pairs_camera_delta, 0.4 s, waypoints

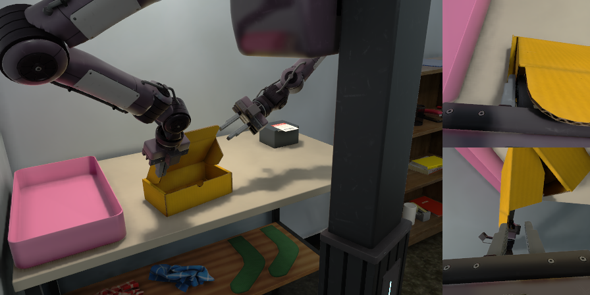R 17 -48 1072, -75 55 -37, 62 77 -12, 26. L -165 66 972, -26 68 69, 78 -26 56, 2. Base. Camera 500, -5 -94 -33

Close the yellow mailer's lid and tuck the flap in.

R: position x=-2 y=-6 z=+0 rotation rx=-21.2 ry=-2.8 rz=+10.8 | L: position x=-1 y=+2 z=+0 rotation rx=-0.6 ry=+0.6 rz=-0.3 grip=+2 | base forward=-1 left=+0 turn_left=+0.0
